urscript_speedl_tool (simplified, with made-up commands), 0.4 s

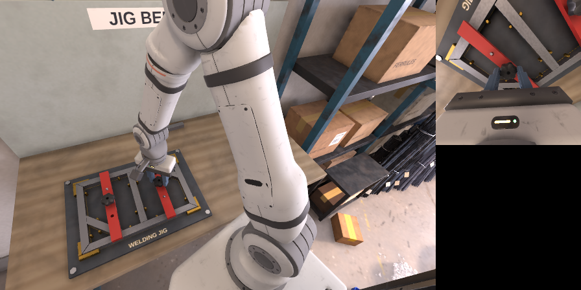R -129 610 387, 0 100 0, -97 0 25, 37. Base. Camera 671, 8 73 68, 99 -12 0

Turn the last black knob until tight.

speedl(in_tool([0.000, 0.000, 0.001, 0.00, -0.01, 2.05]), a=5)
rq_move(255)
set_base([0.000, 0.000, 0.000])
